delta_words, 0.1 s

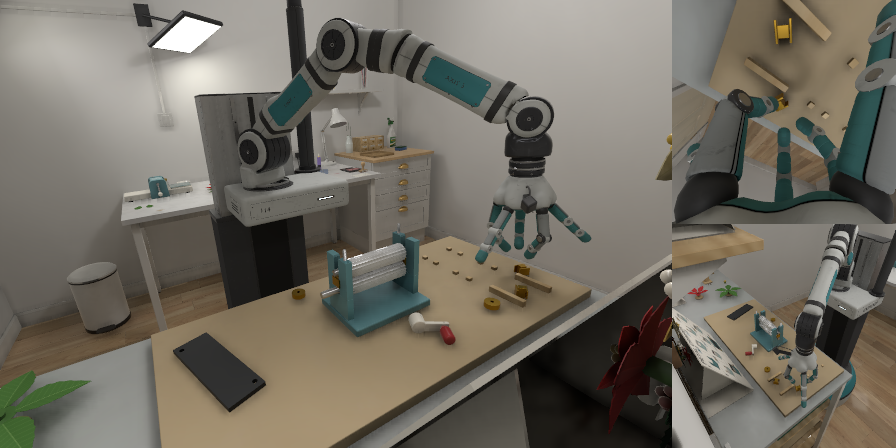R 356 294 620, 4 100 -2, -21 3 98, 33, tips 0 -24 147, 113 -36 129, 14 20 146, -15 20 147, -113 -37 129. Base. Camera 373, -2 34 94, 100 6 0

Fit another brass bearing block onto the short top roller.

R right 7 down 6 away 1 tipaway 1 ccw 2 tipleft 2 close 1t500500500i500500500m500500500r500500500l500500501 B500500500
